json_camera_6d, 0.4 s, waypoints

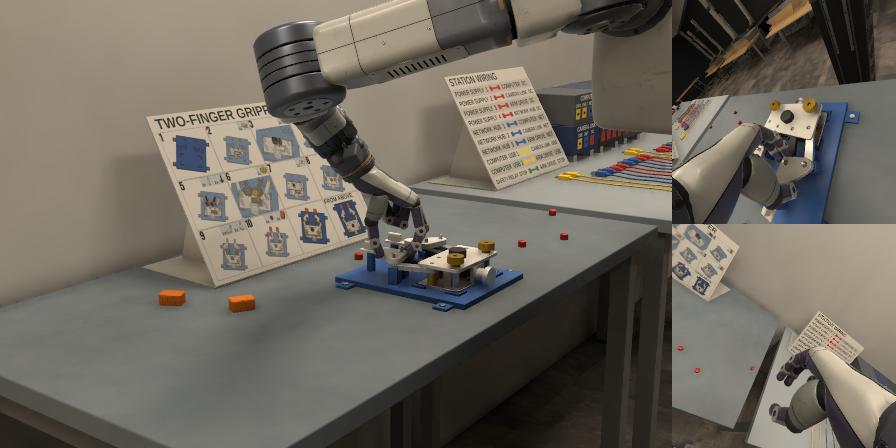R 587 -315 1677, 2 97 24, -72 -15 68, 33, tips 15 23 124, 24 71 125, 7 70 125, -10 40 66, -21 39 60. L 95 40 1409, 1 97 24, -98 6 -18, 33, tips 15 -22 124, 24 -70 125, 6 -70 125, -10 -42 59, -21 -41 53. Base. Camera 1233, -2 -97 -24
{"right": {"position": [0.587, -0.315, 1.677], "rotation": [-0.694, 0.181, -0.697, -0.720, -0.154, 0.677], "gripper": 0.033, "thumb": [0.015, 0.023, 0.124], "index": [0.024, 0.071, 0.125], "middle": [0.007, 0.070, 0.125], "ring": [-0.010, 0.040, 0.066], "little": [-0.021, 0.039, 0.060]}, "left": {"position": [0.095, 0.040, 1.409], "rotation": [0.189, 0.234, -0.954, -0.982, 0.056, -0.181], "gripper": 0.033, "thumb": [0.015, -0.022, 0.124], "index": [0.024, -0.070, 0.125], "middle": [0.006, -0.070, 0.125], "ring": [-0.010, -0.042, 0.059], "little": [-0.021, -0.041, 0.053]}, "base": [0.000, 0.000, 0.000]}

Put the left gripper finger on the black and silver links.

{"right": {"position": [0.587, -0.315, 1.676], "rotation": [-0.694, 0.181, -0.697, -0.720, -0.154, 0.677], "gripper": 0.033, "thumb": [0.015, 0.023, 0.124], "index": [0.024, 0.071, 0.125], "middle": [0.007, 0.070, 0.125], "ring": [-0.010, 0.040, 0.065], "little": [-0.021, 0.039, 0.059]}, "left": {"position": [0.095, 0.040, 1.409], "rotation": [0.189, 0.234, -0.954, -0.982, 0.056, -0.181], "gripper": 0.043, "thumb": [0.015, -0.017, 0.124], "index": [0.024, -0.076, 0.126], "middle": [0.006, -0.074, 0.125], "ring": [-0.010, -0.042, 0.058], "little": [-0.021, -0.041, 0.053]}, "base": [0.000, 0.000, 0.000]}
